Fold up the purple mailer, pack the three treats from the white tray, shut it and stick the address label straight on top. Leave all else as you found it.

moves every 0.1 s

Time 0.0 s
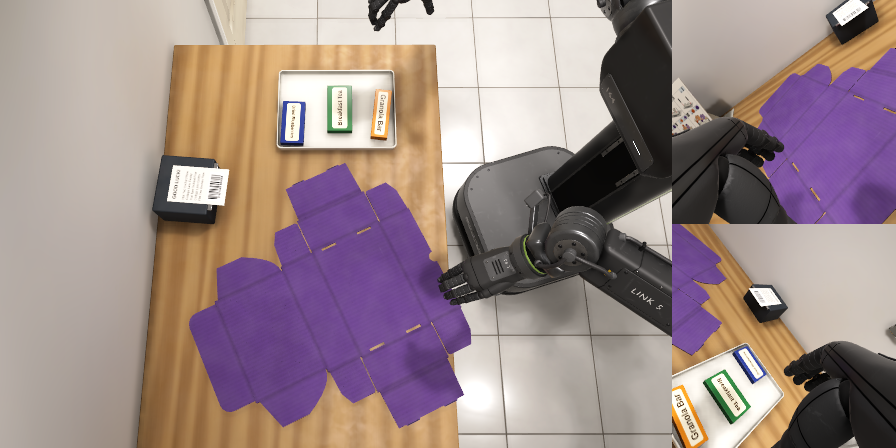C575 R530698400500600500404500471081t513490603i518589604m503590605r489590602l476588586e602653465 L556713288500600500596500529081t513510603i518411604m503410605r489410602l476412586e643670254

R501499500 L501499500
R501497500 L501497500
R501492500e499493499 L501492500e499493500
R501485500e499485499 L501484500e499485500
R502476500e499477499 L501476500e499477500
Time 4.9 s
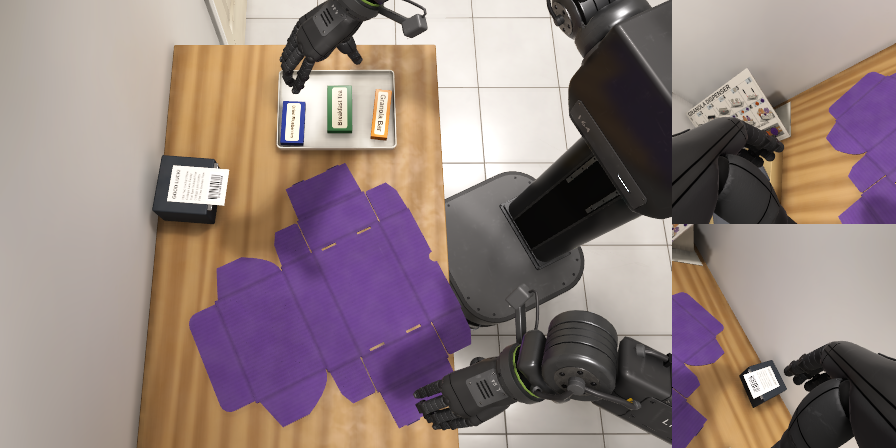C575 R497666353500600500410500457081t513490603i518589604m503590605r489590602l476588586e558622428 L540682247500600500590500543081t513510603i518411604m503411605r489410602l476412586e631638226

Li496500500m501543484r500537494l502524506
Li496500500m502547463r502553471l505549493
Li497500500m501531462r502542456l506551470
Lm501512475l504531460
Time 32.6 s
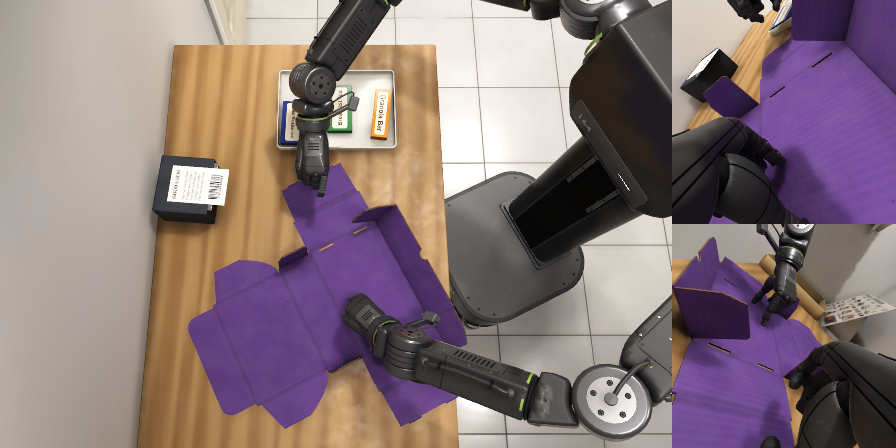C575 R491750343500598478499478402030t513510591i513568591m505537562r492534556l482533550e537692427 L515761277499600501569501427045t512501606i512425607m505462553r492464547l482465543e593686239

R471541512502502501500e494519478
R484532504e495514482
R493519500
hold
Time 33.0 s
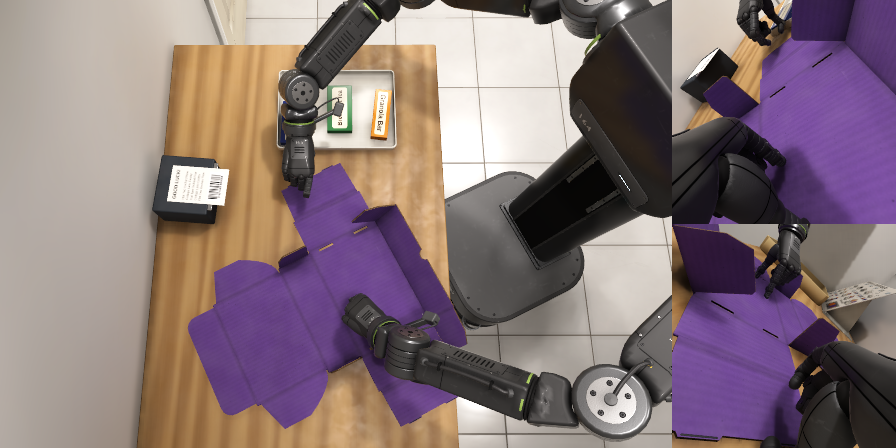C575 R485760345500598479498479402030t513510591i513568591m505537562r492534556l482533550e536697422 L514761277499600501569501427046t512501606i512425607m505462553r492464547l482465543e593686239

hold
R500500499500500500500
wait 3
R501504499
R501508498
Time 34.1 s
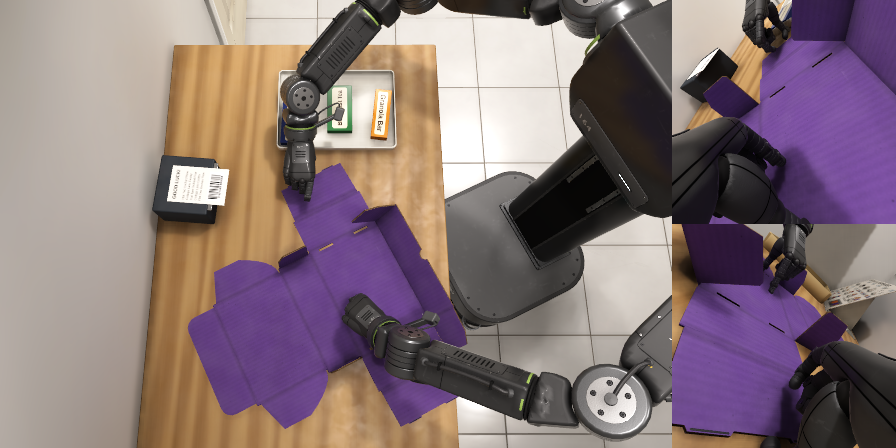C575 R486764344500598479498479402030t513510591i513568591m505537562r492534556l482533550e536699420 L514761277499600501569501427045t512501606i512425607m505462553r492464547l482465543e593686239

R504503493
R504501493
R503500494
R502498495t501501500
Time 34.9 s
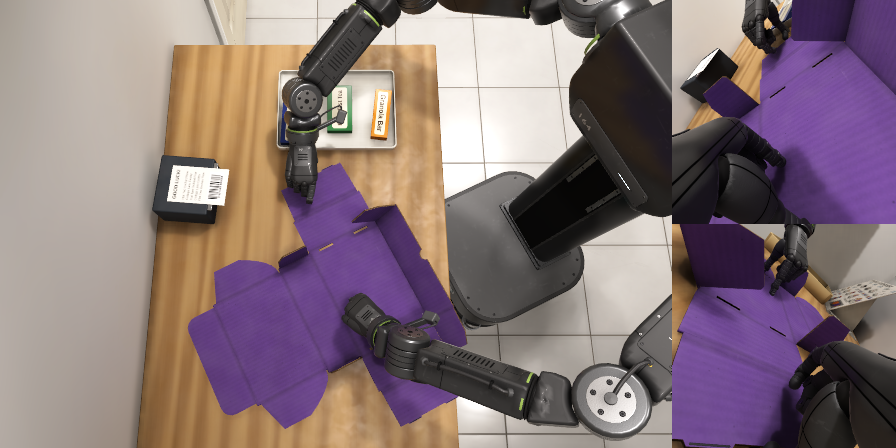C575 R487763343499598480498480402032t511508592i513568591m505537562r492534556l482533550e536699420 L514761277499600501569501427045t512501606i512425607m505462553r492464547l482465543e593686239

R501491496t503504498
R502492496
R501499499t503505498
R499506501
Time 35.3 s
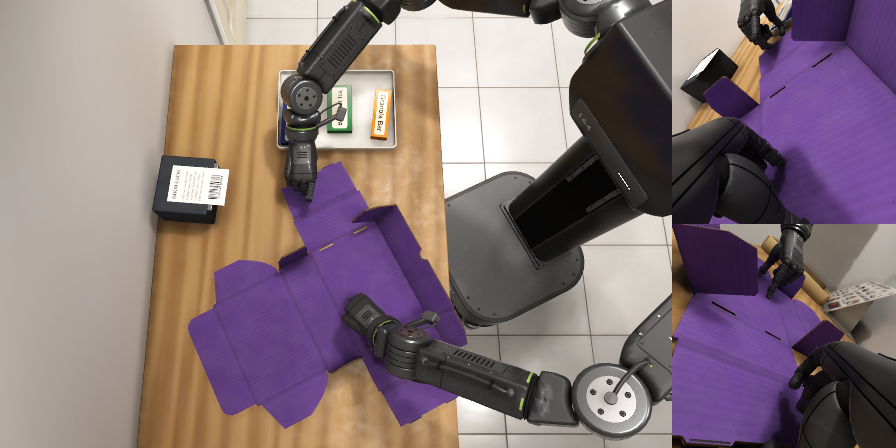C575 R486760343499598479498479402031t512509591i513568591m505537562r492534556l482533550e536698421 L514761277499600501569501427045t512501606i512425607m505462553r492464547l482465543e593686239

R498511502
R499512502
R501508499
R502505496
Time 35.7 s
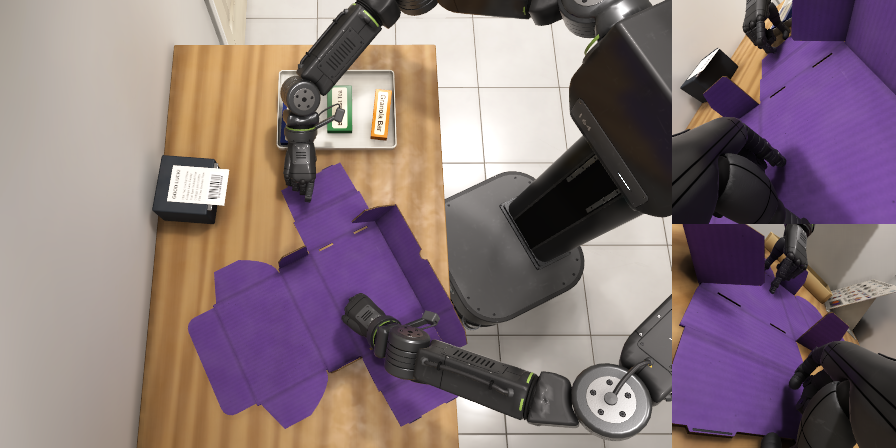C575 R486764344500598479498479402028t514512590i513568591m505537562r492534556l482533550e536700420 L514761277499600501569501427045t512501606i512425607m505462553r492464547l482465543e593686239

R503502494
R504501492t501500499
Rt501500499
hold
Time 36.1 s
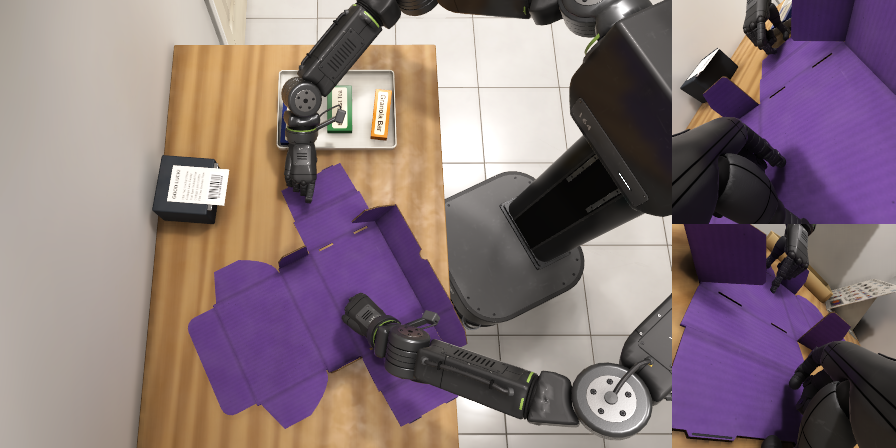C575 R486764344499598480498480402030t513510591i513568591m505537562r492534556l482533550e536700420 L514761277499600501569501427045t512501606i512425607m505462553r492464547l482465543e593686239

hold
hold
R501497497495500500500
R500493499490500500500
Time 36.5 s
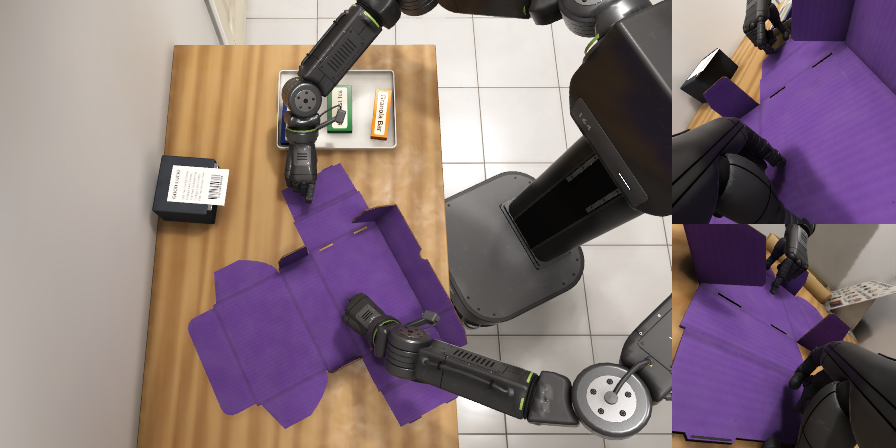C575 R486764343499597478499478403030t513510591i513568591m505537562r492534556l482533550e536700420 L514761277499600501569501427045t512501606i512425607m505462553r492464547l482465543e593686239

R500489500486500500500t502502499e507506508
R501485499484500500500
R502482498485500500500
R503479496486500500500
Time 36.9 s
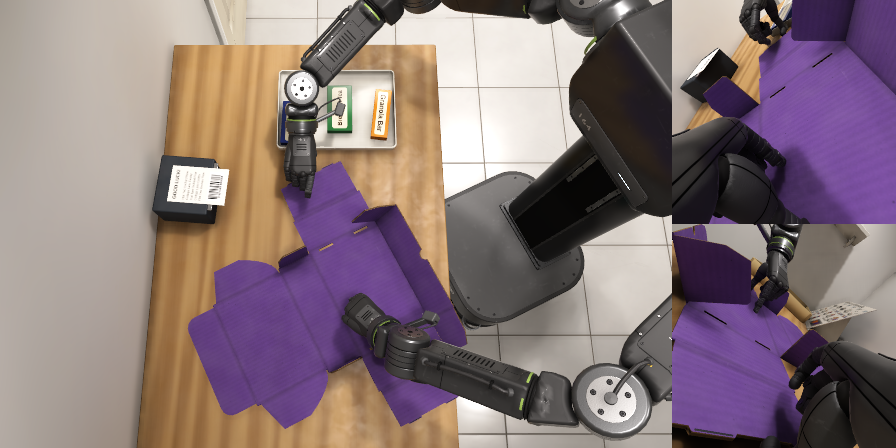C575 R486760344499593464499464407030t513510591i513568591m505537562r492534556l482533550e539702423 L514761277499600501569501427045t512501606i512425607m505462553r492464547l482465543e593686239

R504476493489500500500
R505474491491500500500
R506472487t501502499
R508472484t500501499
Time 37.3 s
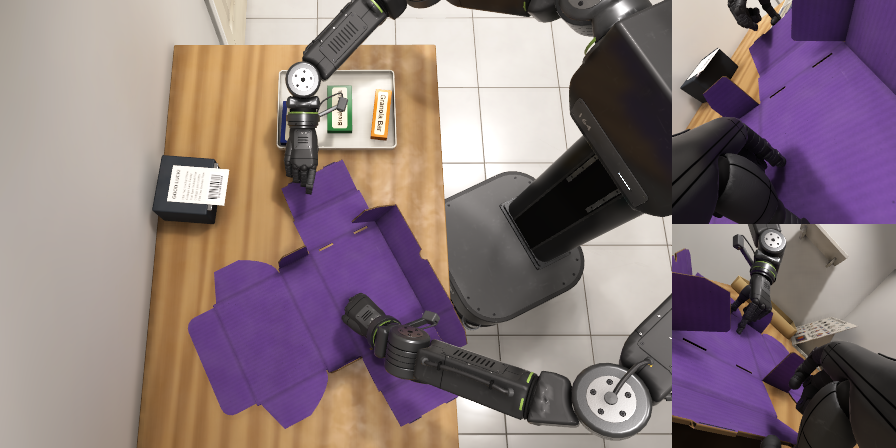C575 R487750341499589454499454411029t514511590i513568591m505537562r492534556l482533550e540701426 L514761277499600501569501427045t512501606i512425607m505462553r492464547l482465543e593686239

R510470480
R511470477
R513468474t500499500e494485500
R516468470e492484497
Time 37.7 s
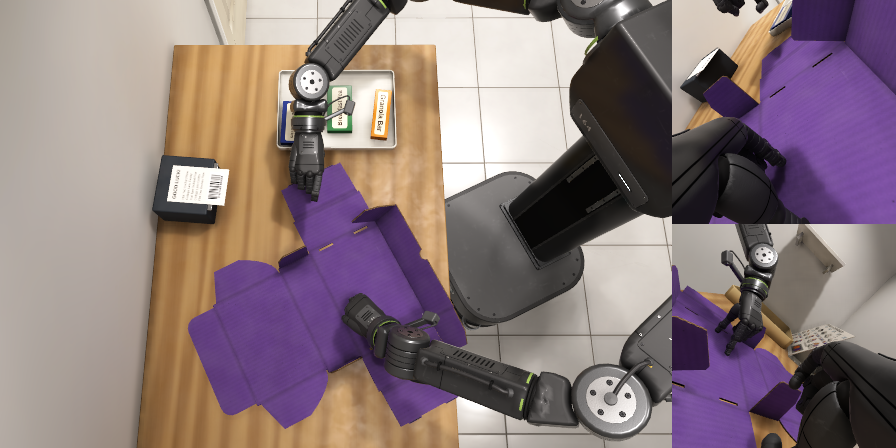C575 R491741334499589454499454411029t513511590i513568591m505537562r492534556l482533550e539698427 L514761277499600501569501427045t512501606i512425607m505462553r492464547l482465543e593686239

R518470465501500500500e490482494
R521473460
R522478456503500500500
R524484453504500500500
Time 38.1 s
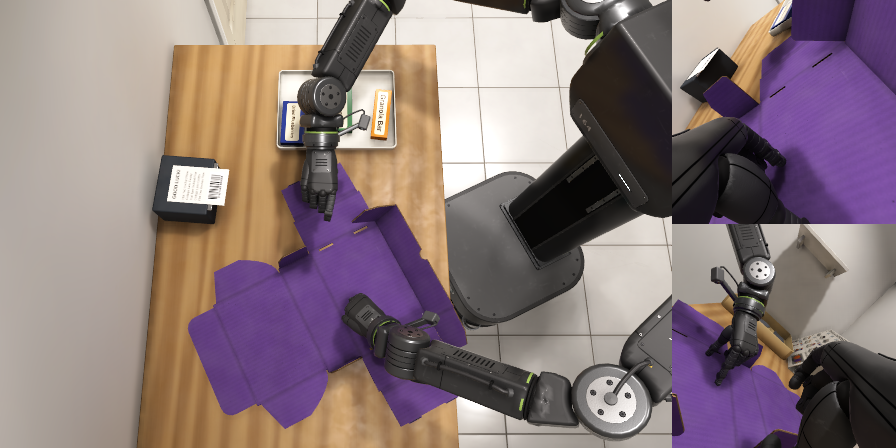C575 R498732321499590456499455410029t513511590i513568591m505537562r492534556l482533550e535692424 L514761277499600501569501427045t512501606i512425607m505462553r492464547l482465543e593686239

R522490456506500500500
R519495462506500500500
R513497475
R506499490503500500500
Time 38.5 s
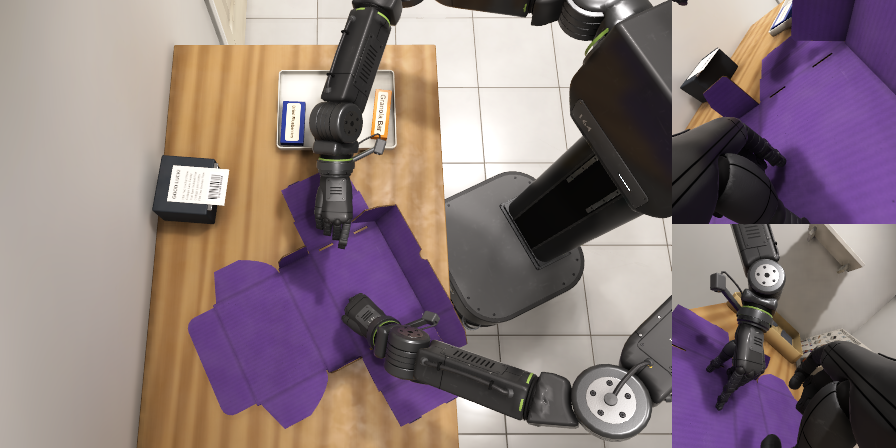C575 R503730310499592461499461408029t513511590i513568591m505537562r492534556l482533550e531688416 L514761277499600501569501427045t512501606i512425607m505462553r492464547l482465543e593686239

R494497512505500500500e499490503
R484492530510500499500
R479479538514500499500
R481468535516500499500
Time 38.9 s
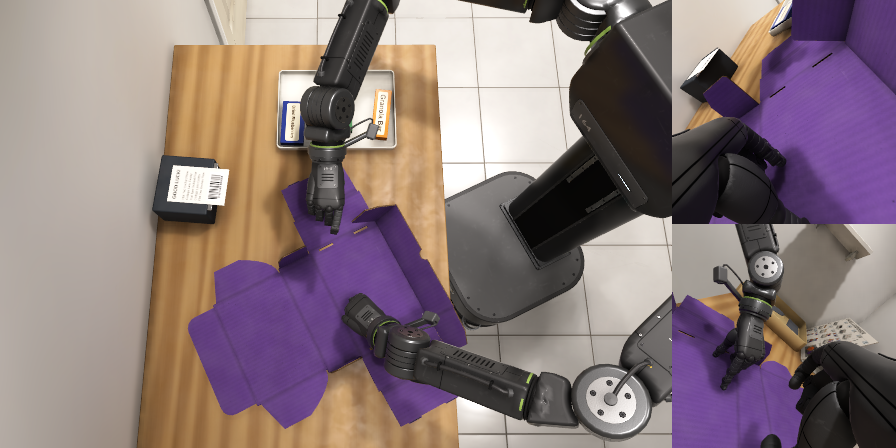C575 R499727319500596471498471404029t513511590i513568591m505537562r492534556l482533550e531683418 L514761277499600501569501427045t512501606i512425607m505462553r492464547l482465543e593686239

R487471523512500500500
hold
hold
hold
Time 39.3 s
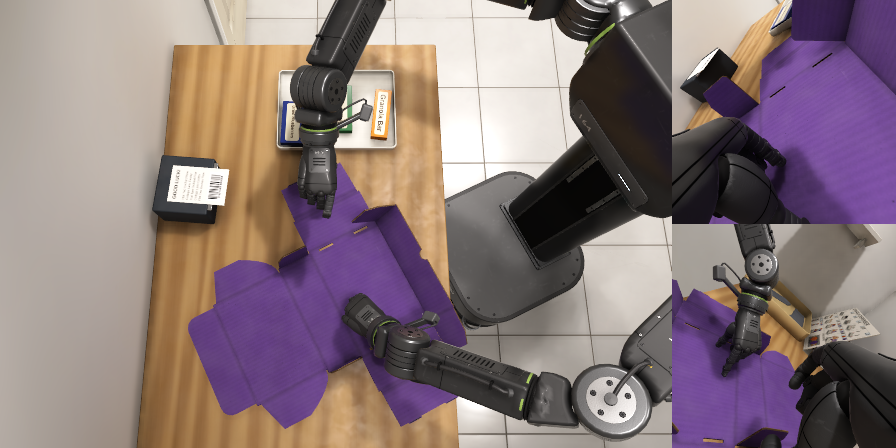C575 R496721323500598479498479402029t513511590i513568591m505537562r492534556l482533550e531678419 L514761277499600501569501427045t512501606i512425607m505462553r492464547l482465543e593686239

R500500500501500500500
hold
hold
hold
R496515510
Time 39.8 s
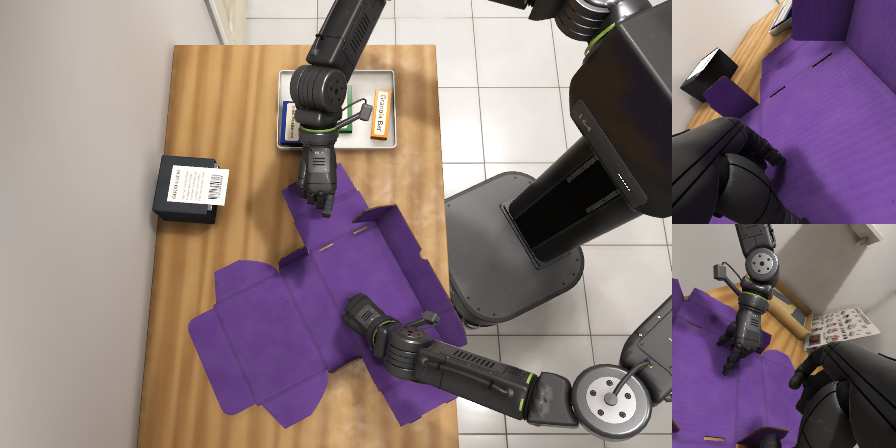C575 R496721323500598479498479402029t513511590i513568591m505537562r492534556l482533550e531678419 L514761277499600501569501427045t512501606i512425607m505462553r492464547l482465543e593686239

R492531522499500500500
R489544532
R488548535e510519514
R487548536e510519512
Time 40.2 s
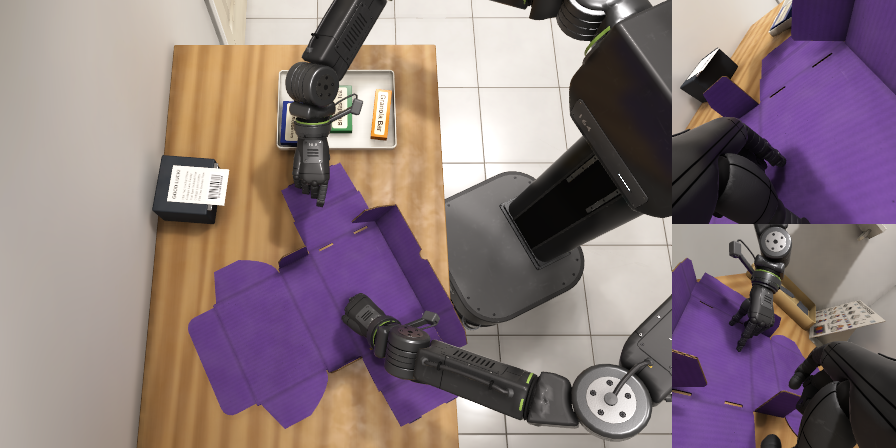C575 R493734333500598478498478402029t513511590i513568591m505537562r492534556l482533550e533683423 L514761277499600501569501427045t512501606i512425607m505462553r492464547l482465543e593686239

R487548534e509519509
R487549531500500500500e507521504
R487548526e504521498
R486547517
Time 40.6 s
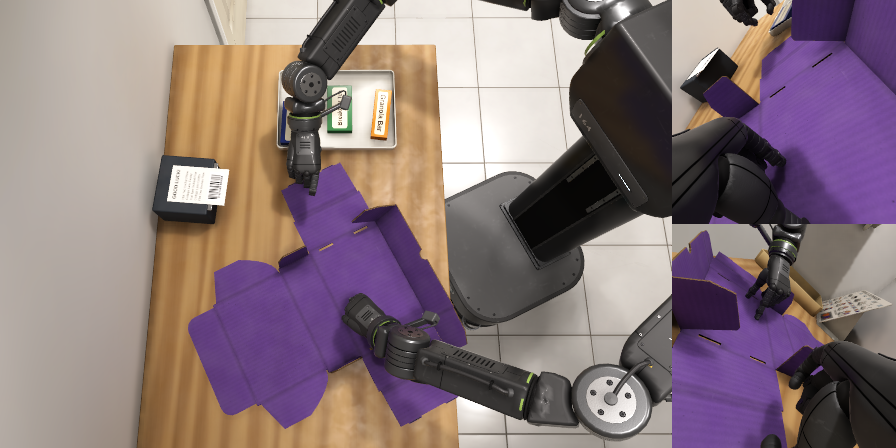C575 R488750343500598478499478402029t513511590i513568591m505537562r492534556l482533550e536690425 L514761277499600500569501427045t512501606i512425607m505462553r492464547l482465543e593686239

R487543509501500500500
R491530503
R495516500
R498505499501500501500
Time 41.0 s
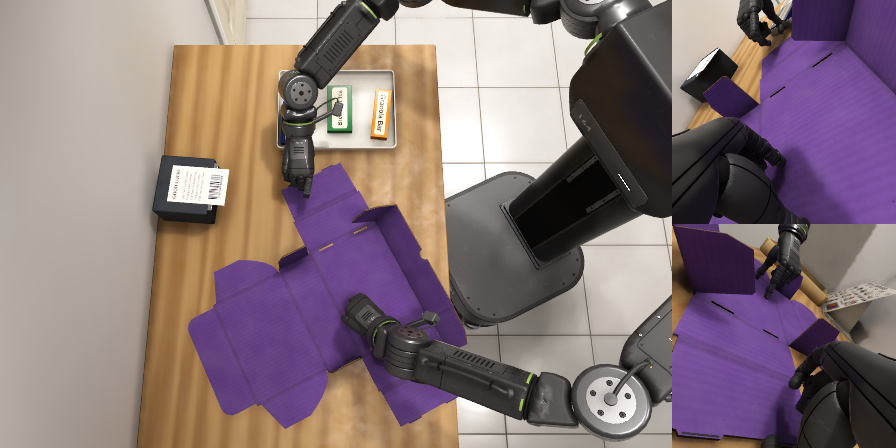C575 R485760345500598479499479402029t513511590i513568591m505537562r492534556l482533550e535696421 L514761277499600501569501427045t512501606i512425607m505462553r492464547l482465543e593686239

R500501499
hold
hold
R501504499
R501508498501501500500
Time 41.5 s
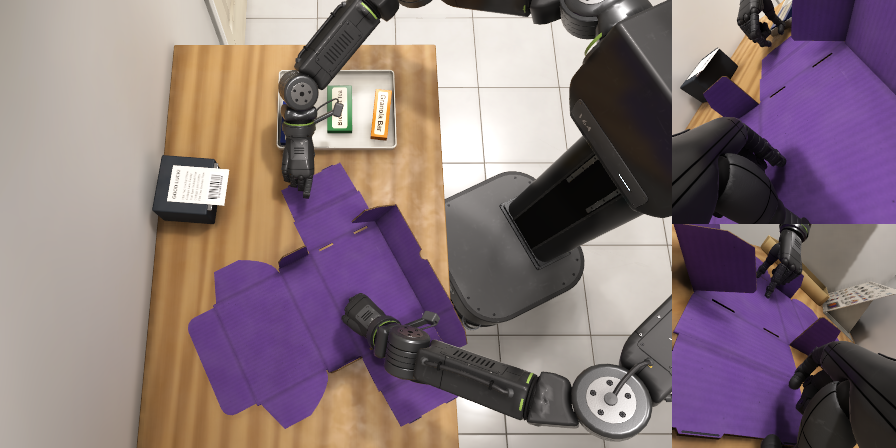C575 R485760345500598479499479402029t513511590i513568591m505537562r492534556l482533550e535696421 L514761277499600501569501427045t512501606i512425607m505462553r492464547l482465543e593686239

R501511498
R501511497
R502509496
R503506494
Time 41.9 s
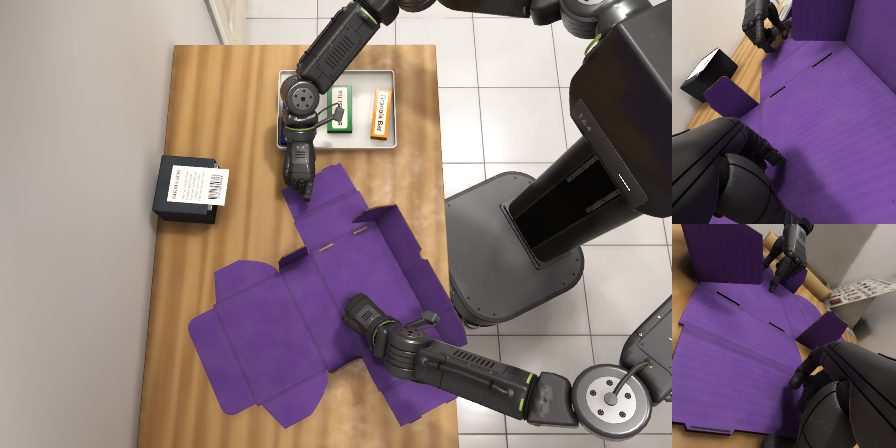C575 R486764344500598480498480402029t513511590i513568591m505537562r492534556l482533550e535697420 L514761277499600501569501427045t512501606i512425607m505462553r492464547l482465543e593686239

R504503493
R504502493t500499500
R503502494t500499500
hold
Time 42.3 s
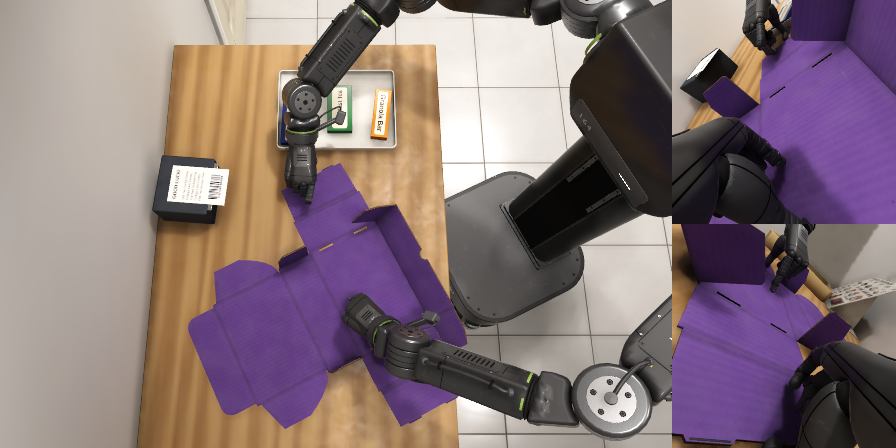C575 R486764343499598480498480402031t512510591i513568591m505537562r492534556l482533550e535698419 L515761277499600500569501427045t512501606i512425607m505462553r492464547l482465543e593686239

Rt501500500
hold
hold
R501498499495500500500t502501500
R500494500490500500500
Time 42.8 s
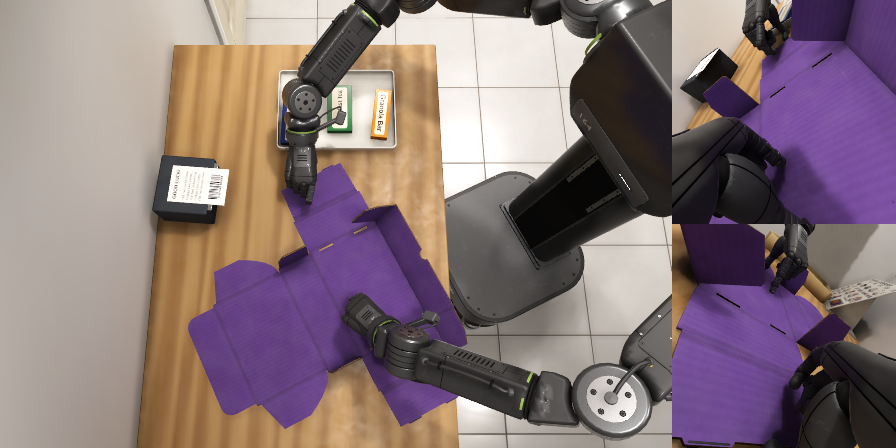C575 R486764343499598478498478402031t512509591i513568591m505537562r492534556l482533550e535698419 L514761277499600501569501427045t512501606i512425607m505462553r492464547l482465543e593686239

R500489500486500500500t502502500
R501485500484500500500
R502482499485500500500
R503479497486500500500t502502499
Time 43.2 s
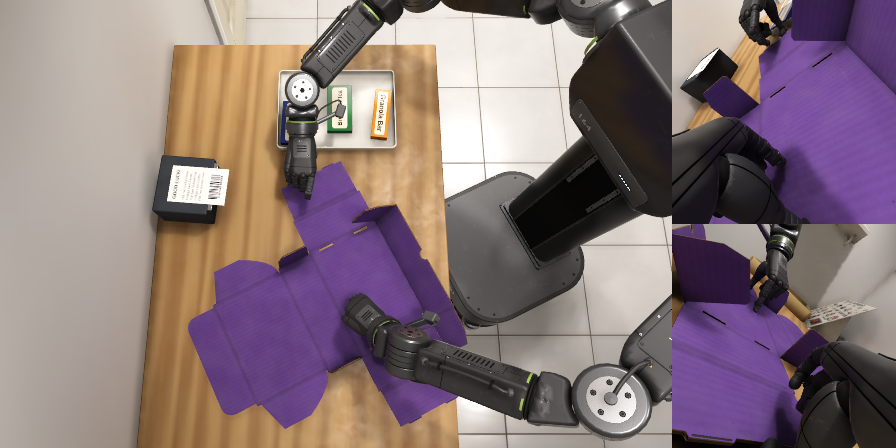C575 R486760343499593464498464407031t512509591i513568591m505537562r492534556l482533550e538701423 L514761277499600501569501427045t512501606i512425607m505462553r492464547l482465543e593686239

R504476494489500500500
R505474492491500500500
R507472488
R508471485
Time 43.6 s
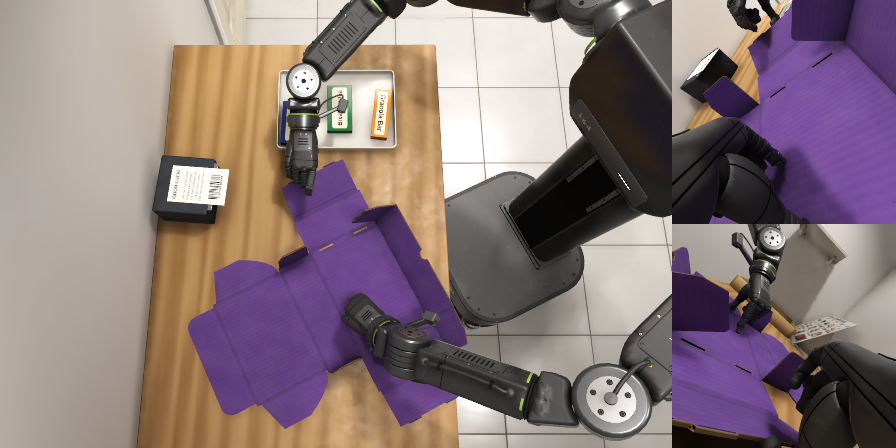C575 R487750341499589454498454411030t513510591i513568591m505537562r492534556l482533550e540700426 L514761277499600501569501427045t512501606i512425607m505462553r492464547l482465543e593686239

R510471481
R511470477499500500500
R514469472
R516468467
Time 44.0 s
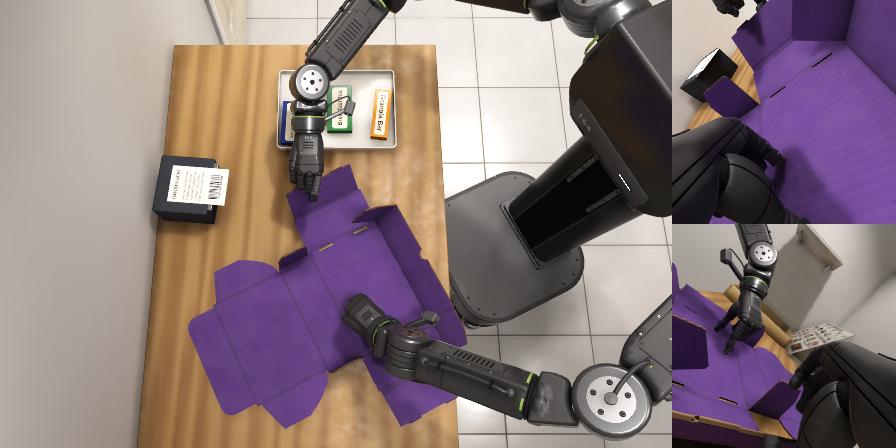C575 R490742335499589454498454411029t513511591i513568591m505537562r492534556l482533550e539697427 L514761277499600501569501427045t512501606i512425607m505462553r492464547l482465543e593686239

R519470463500500500500
R521474459502500500500
R523479455503500500500
R524484453505500500500t499500500e482481475
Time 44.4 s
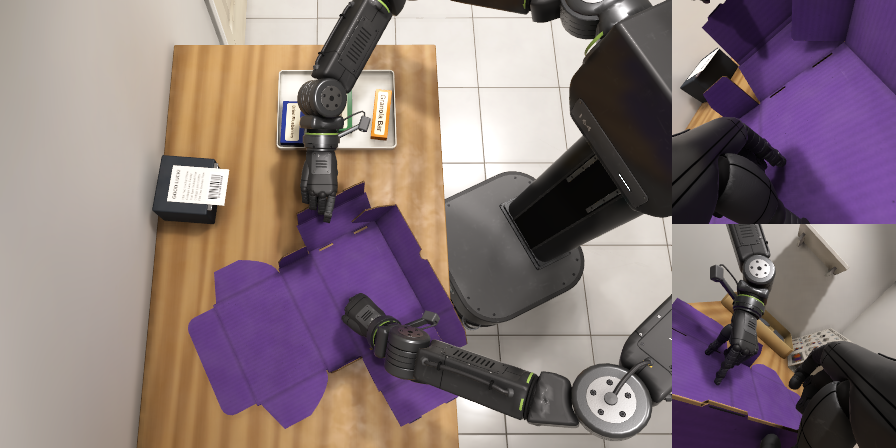C575 R497732320499590456498456410029t514511590i513568591m505537562r492534556l482533550e535692423 L514761277499600501569501427045t512501606i512425607m505462553r492464547l482465543e593686239

R522490455505500500500e482480473
R519495461506500500500
R513498474
R506499489503500500500t500499500
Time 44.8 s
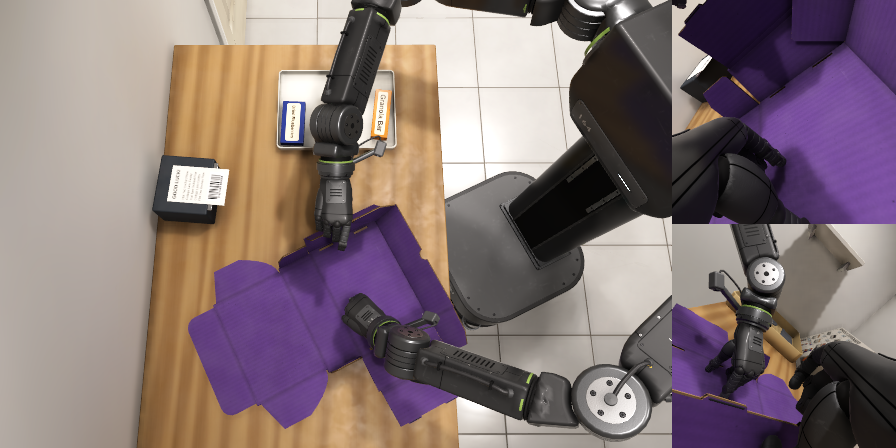C575 R503731309499592461498461408029t513511591i513568591m505537562r492534556l482533550e530686415 L514761277499600501569501427045t512501606i512425607m505462553r492464547l482465543e593686239

R494497512505500500500
R484492531509500500500
R479479539514500499500
R480468537516500499500
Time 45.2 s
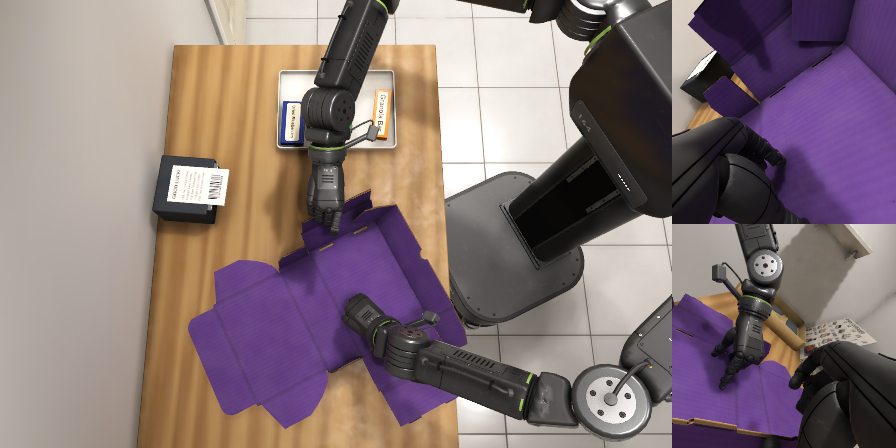C575 R499727318499596471498471404030t513510591i513568591m505537562r492534556l482533550e530683418 L514761277499600501569501427045t512501606i512425607m505462553r492464547l482465543e593686239

R487471524513500499500
hold
R498493504
hold
